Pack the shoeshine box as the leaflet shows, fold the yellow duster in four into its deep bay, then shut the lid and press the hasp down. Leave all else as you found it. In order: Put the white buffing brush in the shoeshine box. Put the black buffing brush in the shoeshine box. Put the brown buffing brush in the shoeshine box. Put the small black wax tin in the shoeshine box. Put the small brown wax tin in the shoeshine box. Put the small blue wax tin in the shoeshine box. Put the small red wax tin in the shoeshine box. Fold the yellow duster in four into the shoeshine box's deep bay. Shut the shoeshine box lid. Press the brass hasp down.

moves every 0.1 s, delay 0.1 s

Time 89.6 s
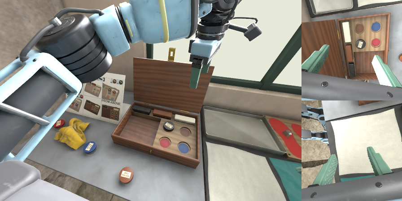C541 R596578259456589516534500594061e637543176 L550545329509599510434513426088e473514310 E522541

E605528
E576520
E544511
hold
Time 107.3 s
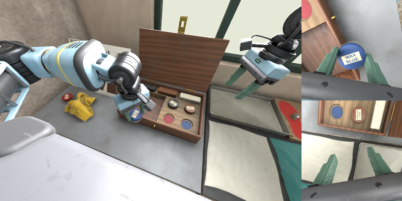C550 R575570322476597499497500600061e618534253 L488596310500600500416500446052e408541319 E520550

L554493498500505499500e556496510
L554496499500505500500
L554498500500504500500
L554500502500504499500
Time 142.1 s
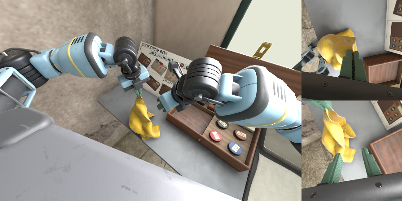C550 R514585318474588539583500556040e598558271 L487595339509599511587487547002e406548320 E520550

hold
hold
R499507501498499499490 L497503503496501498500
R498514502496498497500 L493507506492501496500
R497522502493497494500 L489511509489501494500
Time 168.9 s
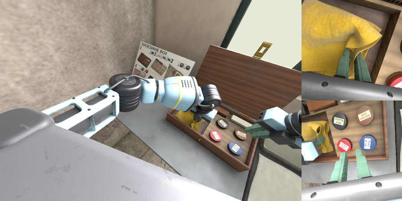C550 R591595293491595530576526440018e638554214 L563632327512598513575500434018e481563312 E520550

hold
R500500500 L499496500
L499489501
L499482502499500499497
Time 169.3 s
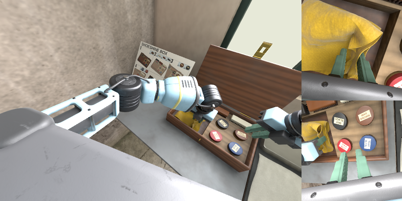C550 R591595293491595529576526440018e638554214 L563630327511598513575500434022e481562312 E520550

L497477502498500498500
L490479504498501497481
L480491508498501497500
L476507509497501497500
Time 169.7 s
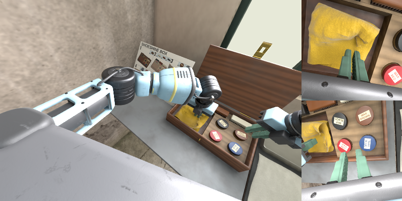C550 R591594293491595530576526440018e638554214 L560622329515598511575496433000e477558316 E520550

L485520504
L498525497499500499500
L507520491499500499500
L512512489
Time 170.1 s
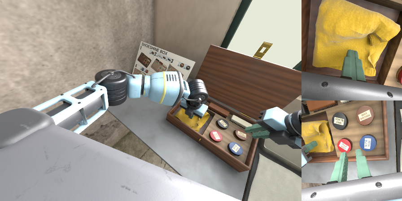C550 R591595293491595529576526440018e638554214 L555630329517598508574492433000e469563318 E520550

L515505486
L517502484
L518501484
L517498486
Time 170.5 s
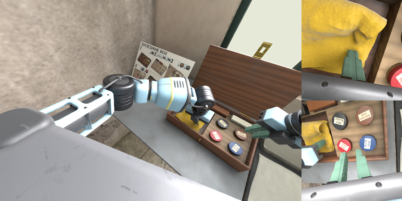C550 R591594293491595529576526440018e639554214 L561632324518598507574492433000e475565315 E520550

L512491489
L507482494500500499500
L502474499499500499500
L499468504499500499514
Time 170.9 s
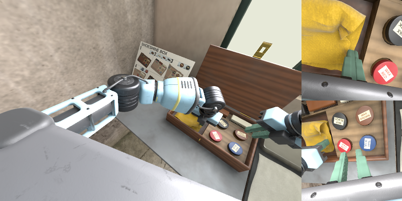C550 R591594293491595530576526440018e638554214 L566627319518598507574491433000e480563313 E520550

L496465511499501498500
L494465517498501498529
L493465521
L494467521499500499512
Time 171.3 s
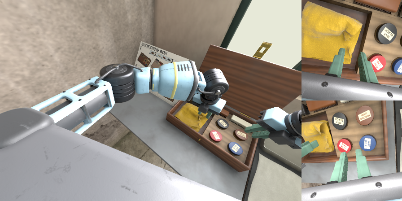C550 R591594293491595530576526440018e639554214 L565612324521598505573488433032e476556317 E520550

L496475516499500499500
L497485510
L499493505
hold
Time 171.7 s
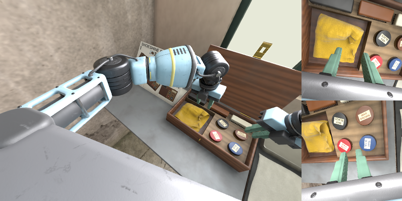C550 R591595293491595529576526440018e638554214 L563602330522598504573487433040e474551319 E520550

hold
R499493505500498498540 L491501503
R497486511500494496540e497494517 L480501507
R495481517499490493540e496492525 L465500513
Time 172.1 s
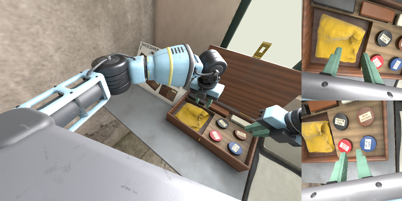C550 R591593294492595529577525441019e638554215 L561602331522598504573487433040e473550319 E520550

R495479520499487491540 L455500516
R495480521499485491540 L449501518
R496480522499484490534 L448499519
R496482523499484490500 L448500519e450497506
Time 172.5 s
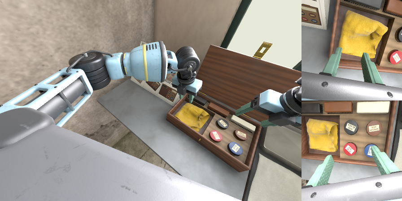C550 R589584303499596527590513459084e636551227 L540602338522597504573487433040e455551325 E520550

R496483524499484490500 L448500519500500500500
R497484524499484489500 L449500519
R497485525499485489500 L453500517
R497485527499485490500 L463500513
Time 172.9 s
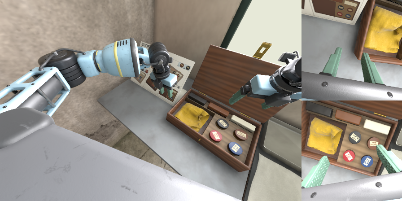C550 R587576314508596526598497483096e630546240 L518603347522597504573486433040e433551326 E520550

R498485528499484490500 L475500509
R499486529500484489500 L487500505
R499487530500485489500
R500487531500485489500
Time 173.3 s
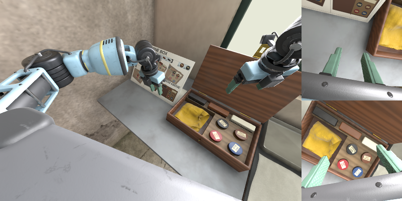C550 R586570327517595528598481506096e623541251 L508602350522597504573486433040e423551325 E520550

R500487532500484489500
R501488532499484489500
R502488533499485489500
R504489534500485489500
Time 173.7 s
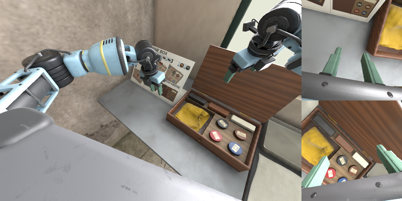C550 R586564341525592531589465529096e615536260 L509602350522597504573486433040e423551325 E520550

R505490534500485488500
R507491534500485488500
R508491535499485489500
R511491537499485489500
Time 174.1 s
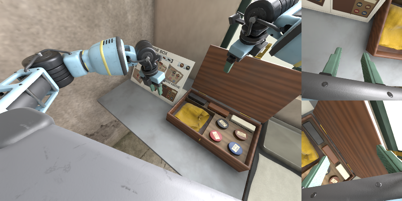C550 R589560356533587537573451548096e606531268 L509602350522598504573486433040e423551325 E520550

R513491537500486489500
R512494530500489492500
R509496522500493495500
R505498512
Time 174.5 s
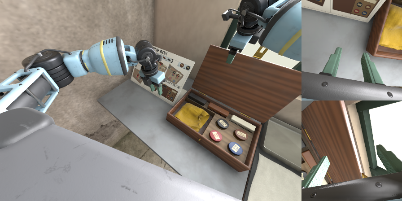C550 R594557370538582542555443561096e595528274 L509602350522598504573486433040e423551325 E520550

hold
hold
R501508500
R501518501500500500493
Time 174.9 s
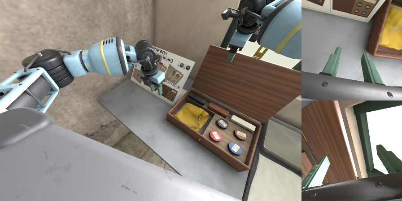C550 R594557372538582543554442561096e592528275 L509602350522597504573486433040e423551325 E520550

R501525501
R500526501500500500473
R497520498501500500500
R493511493502500499500
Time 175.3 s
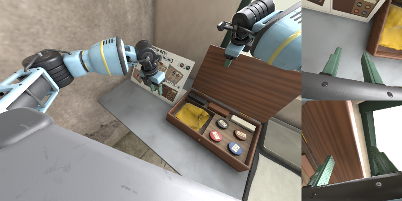C550 R595567372538582543554442562068e593533275 L509602350522597504573486433040e423551325 E520550

R487500484502500498500
R480494477503500497500
R475495471504500497500
R472497468504500496500
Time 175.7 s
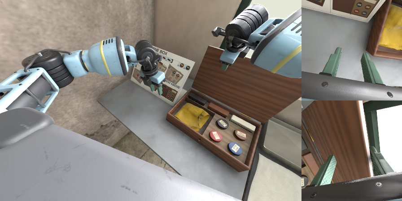C550 R588567365541578547552438559067e600534272 L509602350522597504573486433040e423551325 E520550

R470501466504500496500
R468505465505500496500
R468510464505500496500
R469515465504500496500
